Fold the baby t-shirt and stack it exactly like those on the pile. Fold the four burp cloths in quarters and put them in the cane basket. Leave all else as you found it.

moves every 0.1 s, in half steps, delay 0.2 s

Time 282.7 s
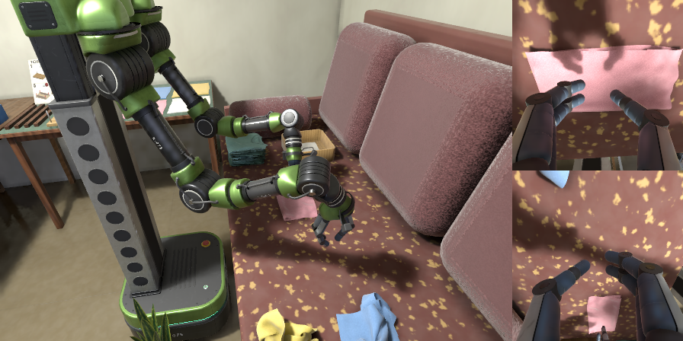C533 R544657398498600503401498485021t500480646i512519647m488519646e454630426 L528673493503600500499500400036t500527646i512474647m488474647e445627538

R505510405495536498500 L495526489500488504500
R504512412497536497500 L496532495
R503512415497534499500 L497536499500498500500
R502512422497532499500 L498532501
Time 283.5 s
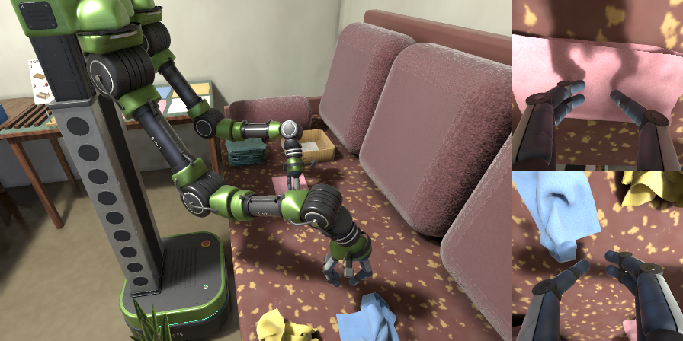C533 R546662369499600500403499523021t500480646i512519647m488519646e457625417 L527682490500600500509500400036t500527646i512474647m488474647e444627537

R500504476
hold
hold
hold
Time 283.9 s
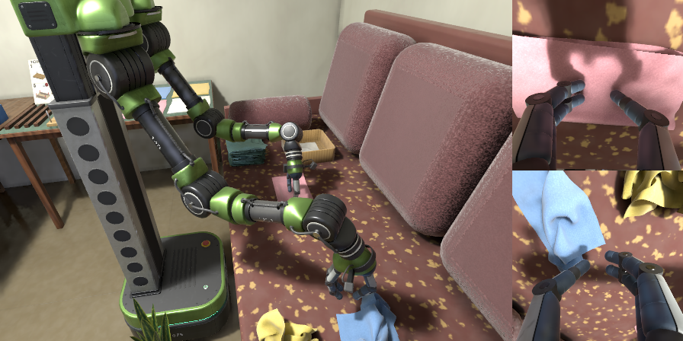C533 R546663363500600500405500531021t500480646i512519647m488519646e458623415 L527683489500600500509500400036t500527646i512474647m488474647e444626537

hold
Lt500495500i500505500m500505500
hold
Lt500495500i500505500m500505500
Lt500495500i500505500m500505500
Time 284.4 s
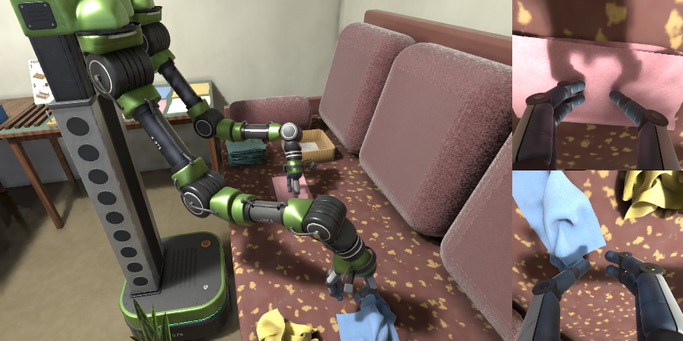C533 R547663363500600500405500531021t500480646i512519647m488519646e458623415 L527683490500600500509500400030t500524646i512476647m488476647e444626537

Lt500495500i500505500m500505500
Lt500495500i500505500m500505500
Lt500494500i500505500m500505500
Lt500494500i500505500m500505500
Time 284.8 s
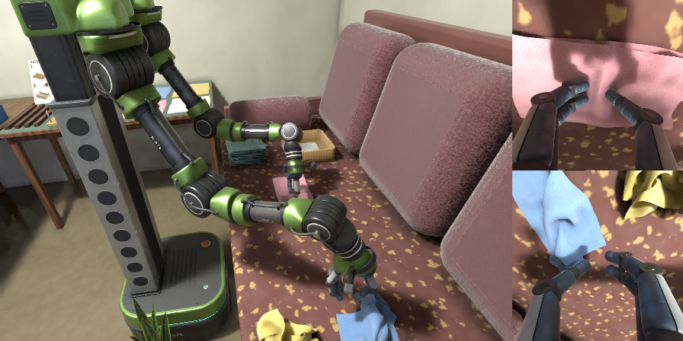C533 R547663363500600500405500531021t500480646i512519647m488519646e458623415 L527683489500600500509500400020t500519646i512481647m488481647e444626537

Lt500494500i500505500m500505500
Lt500494500i500505500m500505500
Lt500494500i500505500m500506500
Lt500494500i500505500m500505500
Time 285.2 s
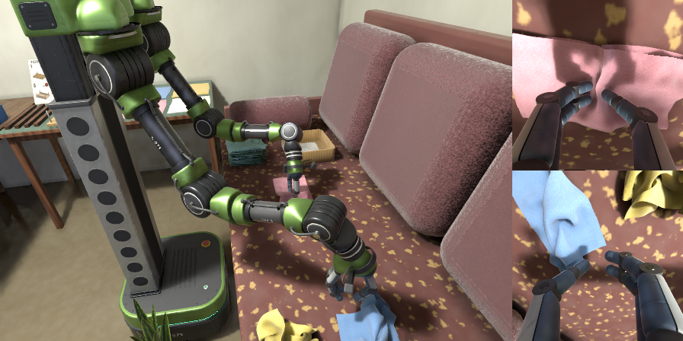C533 R547663363500600500405500531021t500480646i512519647m488519646e458623415 L527683489500600500509500400009t500512646i512486647m488486647e444626537

Lt500494500i500505500m500506500
Lt500494500i500506500m500506500
Lt500498499i500506499m500506499
Li500502499m500507499
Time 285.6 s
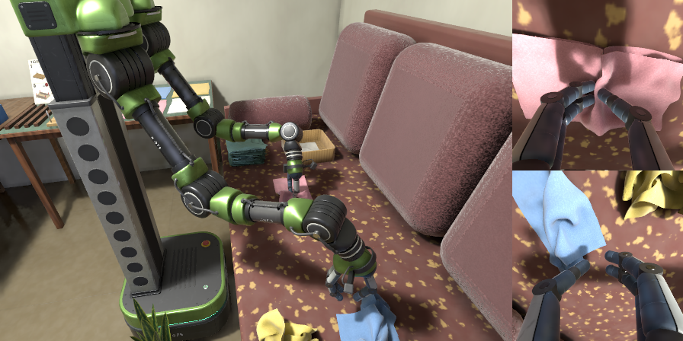C533 R546663363500600500405500531021t500480646i512519647m488519646e458623415 L527683489500600500509500400001t500508647i512489648m488491647e444626537

Lm500507499
Lm500507499
Lt500488495i500509497m500508496
Lt500479489i500516493m500515492
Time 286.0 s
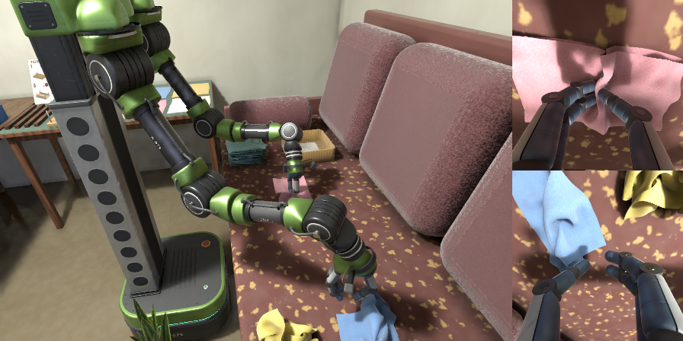C533 R547663363500600500405500531021t500480646i512519647m488519646e458623415 L527683490500600500509500400000t500509647i512489647m488494648e444626537

L496504502t500472483i500522489m500520488
hold
hold
hold
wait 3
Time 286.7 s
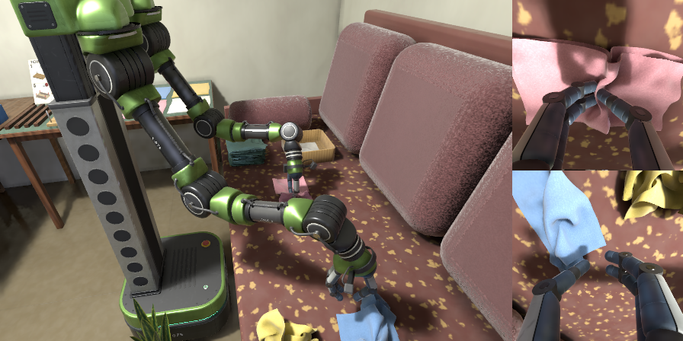C533 R547663363500600500405500531021t500480646i512519647m488519646e458623415 L527683489500600500509500400000t500507645i512492646m488494647e444626537

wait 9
L496504502
hold
L496500502
L496490502
L496480502
L496472502
L499462503
L500450504
L502440504
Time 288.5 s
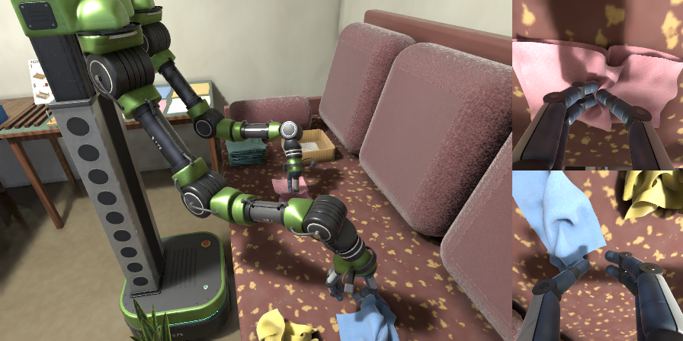C533 R547663363500600500405500531021t500480646i512519647m488519646e458623415 L527680490500600500509500400000t500506645i512493646m488494647e444627537

L500434504
L500432504
L501432506
L504430509
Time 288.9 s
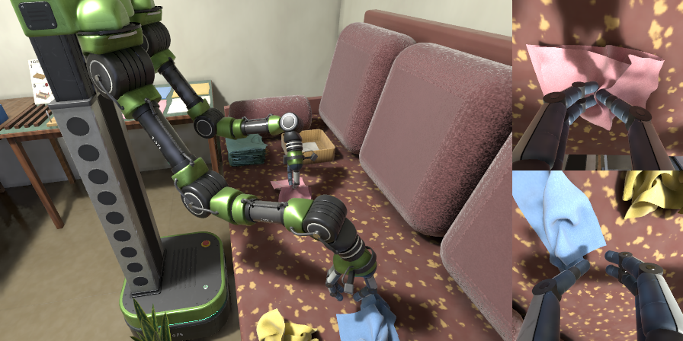C533 R547663363500600500405500531021t500480646i512519647m488519646e458623415 L527671490500600500509500400000t500506645i512493646m488494647e445626537

L512428517
L519428522
L520428526
L521426528
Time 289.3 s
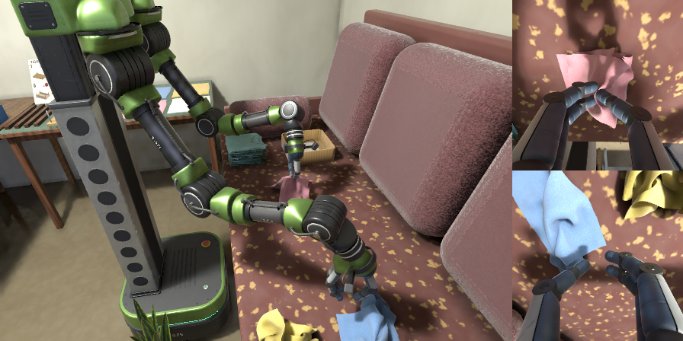C533 R547663363500600500405500531021t500480646i512519647m488519646e458623415 L529660491500600500509500400000t500506645i512493646m488494647e448624537

L521426528
L518438525
L512460517
hold
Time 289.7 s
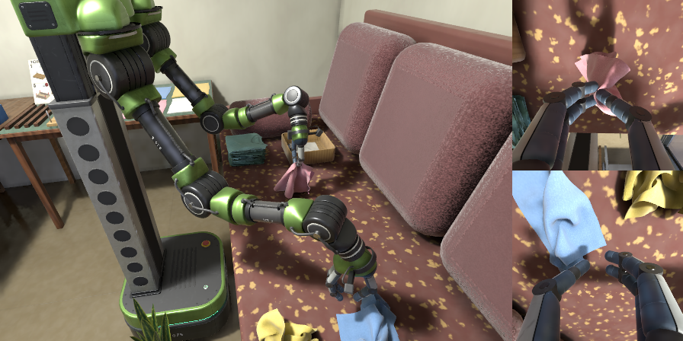C533 R547663363500600500405500531021t500480646i512519647m488519646e458623415 L532648496500600500509500400000t500506645i512493646m488494647e453621538

hold
hold
hold
hold
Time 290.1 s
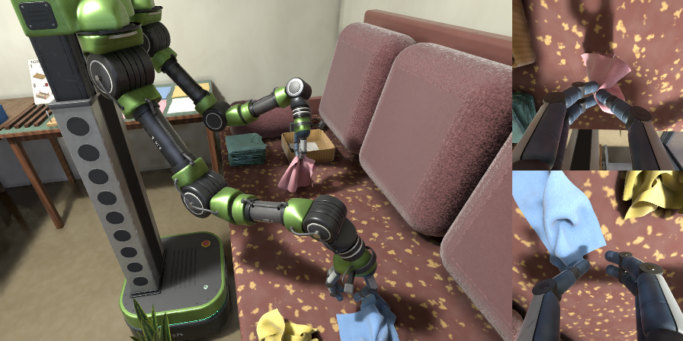C533 R547663363500600500405500531021t500480646i512519647m488519646e458623415 L534645497500600500509500400000t500506645i512493646m488494647e454620538

hold
hold
hold
hold
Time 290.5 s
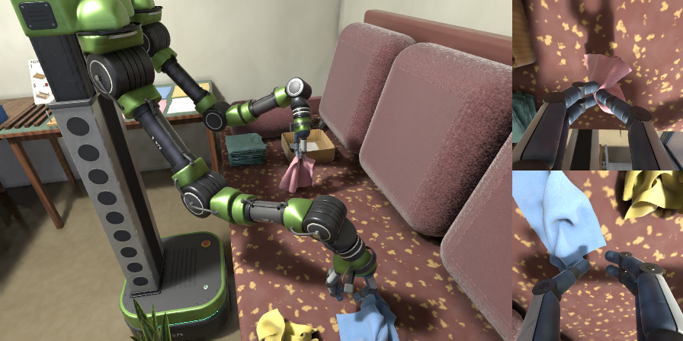C533 R547663363500600500405500531021t500480646i512519647m488519646e458623415 L534645497500600500509500400000t500506645i512493646m488494647e454620538

hold
hold
hold
hold
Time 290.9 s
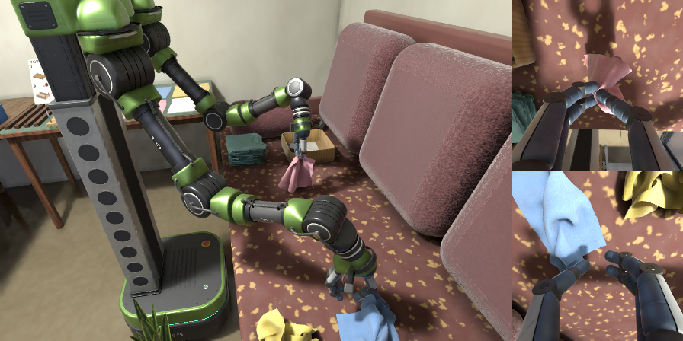C533 R547663363500600500405500531021t500480646i512519647m488519646e458623415 L534645497500600500509500400000t500506645i512493646m488494647e454620538

hold
hold
hold
hold
hold
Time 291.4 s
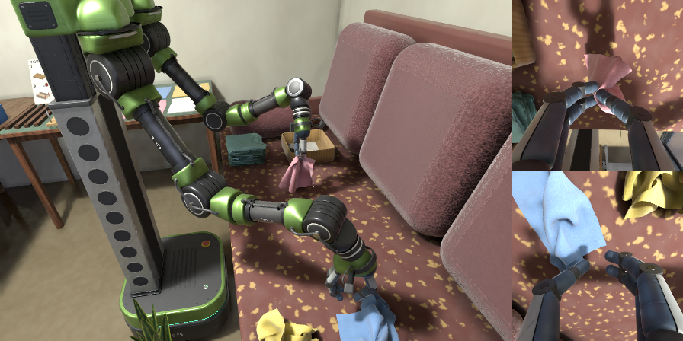C533 R547663363500600500405500531021t500480646i512519647m488519646e458623415 L534645497500600500509500400000t500506645i512493646m488494647e454620538

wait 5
L506494528499498498500
L516492554500496496500
L524490577501494493500
L527488584500494491500
L528488586500492491500
L529488583500492491500
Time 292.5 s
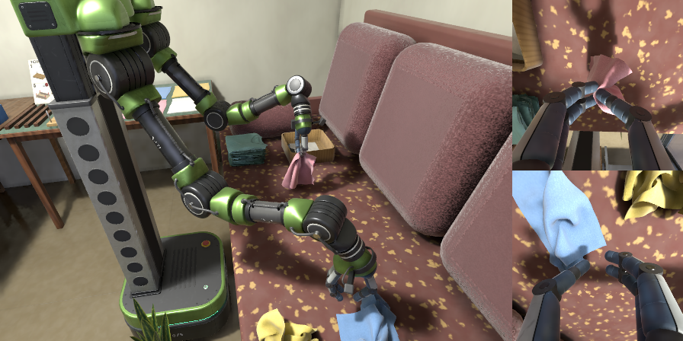C533 R547663363500600500405500531021t500480646i512519647m488519646e458623415 L537644505502600500511500401000t500506645i512493646m488494647e455620542

L535490578501494493500
L543492575502498495500
L547494571502500495500
L548496568502500495500
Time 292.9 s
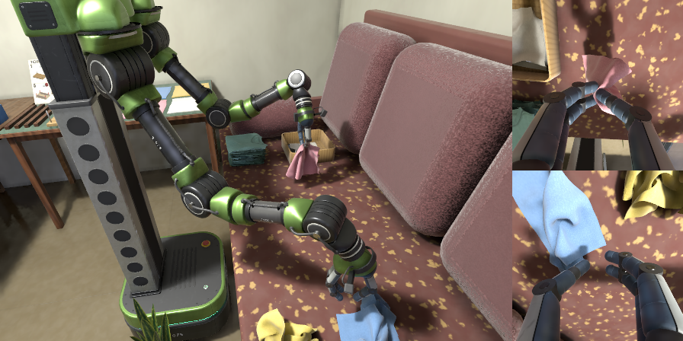C533 R547663363500600500405500531021t500480646i512519647m488519646e458623415 L542643518507600501515500401000t500506645i512493646m488494647e457619547

L550496567
L546496567500500496500
L531498569498500496500
L511500572497500497500
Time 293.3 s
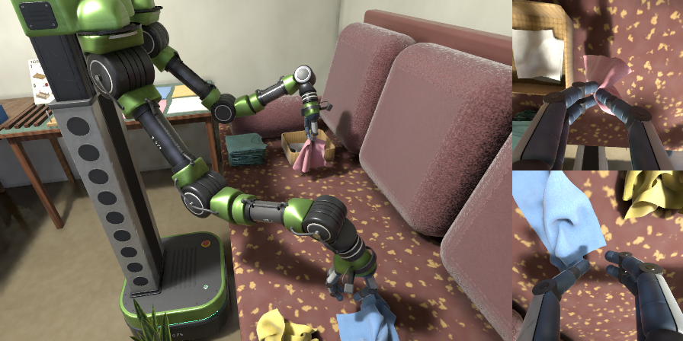C533 R547663363500600500405500531021t500480646i512519647m488519646e458623415 L551642529509600501515500401000t500506645i512493646m488494647e462615551

L495502572497500497500
L489502573495500498500
L487502574495500498500
L487504574493500499500
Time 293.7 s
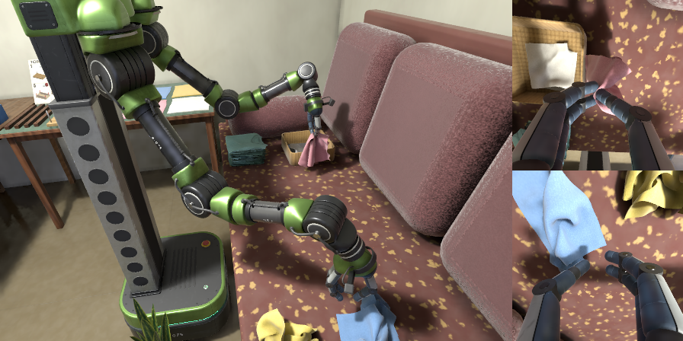C533 R547663363500600500405500531021t500480646i512519647m488519646e458623415 L553642540510599500515498401000t500506645i512493646m488494647e462615557

L487512569493500499500
R498498501 L487522568491500500500
L488528565489500500500
L487530563489500500500
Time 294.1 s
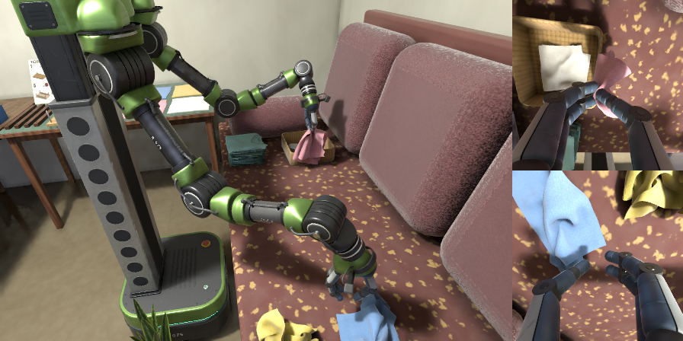C533 R547663363500600500405500531021t500480646i512519647m488519646e458623415 L552643550511599496515495401000t500506645i512493646m488494647e461615561

L487530563489502500500
L487532563489502500500
L489536558491500500500
L491540552491500500500
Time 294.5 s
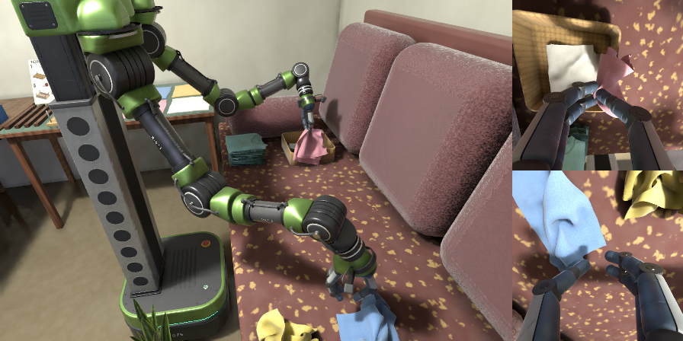C533 R547664363500600500405500531021t500480646i512519647m488519646e458623415 L550649561510599490514488402000t500506645i512493646m488494647e459616568

L491544548491500500500
L490544546492500501500
L490546546492500501500
L492546545492500501500
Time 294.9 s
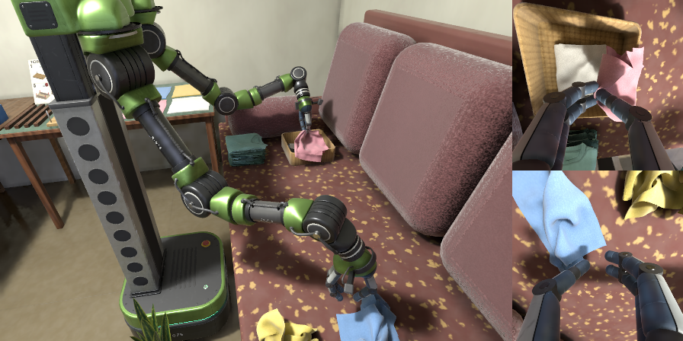C533 R547664363500600500405500531021t500480646i512519647m488519646e458623415 L549656570510598485514483402000t500506645i512493646m488494647e458616573

L491544539
L493542532
L492540526
L495538522500500500500
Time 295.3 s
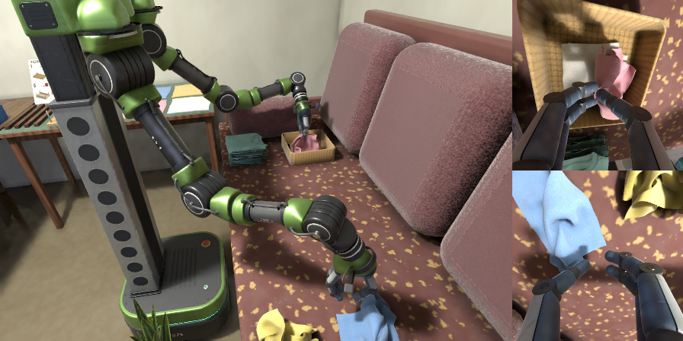C533 R547663363500600500405500531021t500480646i512519647m488519646e458623415 L548663577509598481514479403000t500506645i512493646m488494647e458615577

L495538522501500502500
L495538522
L495534518508500503500
L497532512515500504500
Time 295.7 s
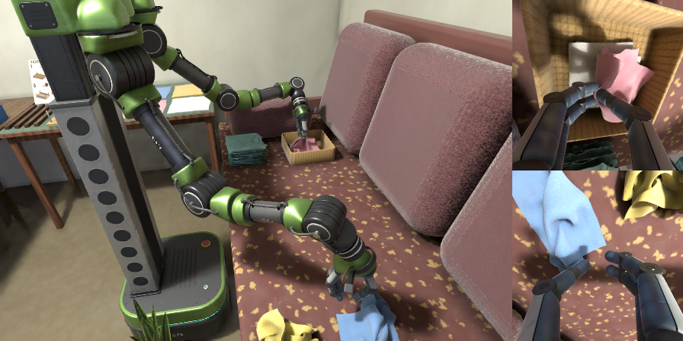C533 R547663363500600500405500531021t500480646i512519647m488519646e458623415 L547669580509598480514479403000t500506645i512493646m488494647e458614578

L496528506520500506500
L497524503521500508500
L497516503516500506500
L499508503510500502500
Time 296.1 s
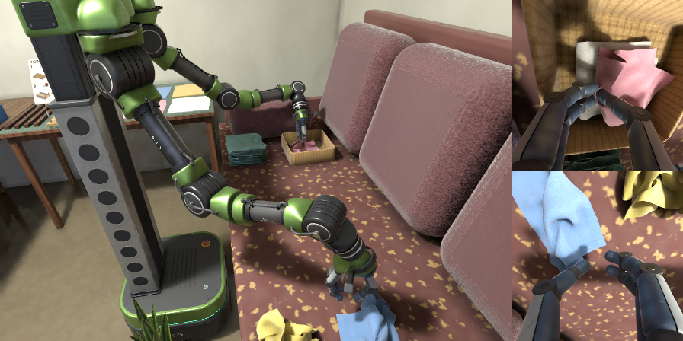C533 R547663363500600500405500531021t500480646i512519647m488519646e458623415 L547675582506599488515487402000t500506645i512493646m488494647e459613577

hold
hold
hold
L497498503512500501500
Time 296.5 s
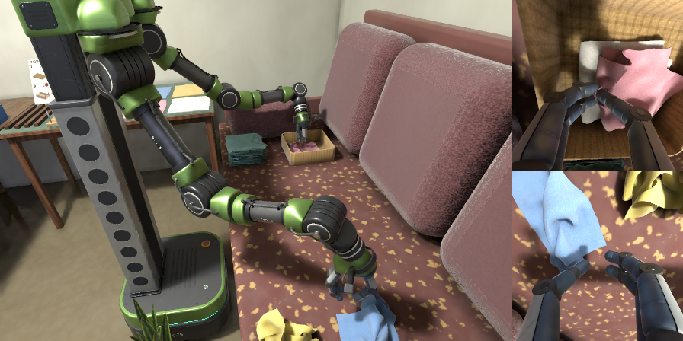C533 R547664363500600500405500531021t500480646i512519647m488519646e458623415 L547677583504600493515493401000t500506645i512493646m488494647e460613576

L498500505524500505500
L498500505534500507500
L499500507536500506500
L498498505528500503500
